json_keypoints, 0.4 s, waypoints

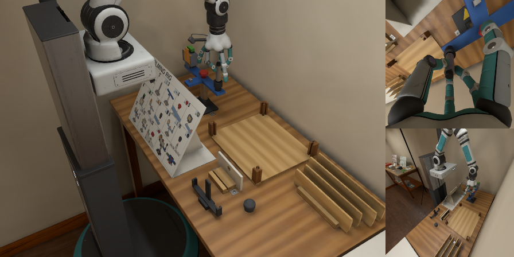R 475 18 260, 1 -2 -100, 100 5 1, 16, tips 0 -14 146, 89 -29 145, 9 13 146, -10 14 147, -89 -29 145. Base. Camera -225 -1072 1024, 36 68 -64, 87 -49 -4
{"arm": {"points": [473.5, 20.6, 379.7, 456.8, 17.2, 259.6, 492.7, 18.8, 259.9], "thumb": [0.0, -14.5, 146.1], "index": [88.9, -28.7, 145.0], "middle": [8.9, 13.2, 146.1], "ring": [-10.4, 13.8, 146.6], "little": [-89.1, -28.7, 144.9]}, "base": [0.0, 0.0, 0.000]}

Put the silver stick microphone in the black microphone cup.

{"arm": {"points": [473.4, 20.6, 368.6, 464.1, 17.5, 248.5, 485.1, 18.5, 248.7], "thumb": [-1.0, 10.6, 129.1], "index": [88.6, -28.5, 145.2], "middle": [-6.5, -5.0, 131.2], "ring": [4.8, -8.0, 129.7], "little": [-89.0, -28.6, 145.0]}, "base": [0.1, 0.0, 0.000]}
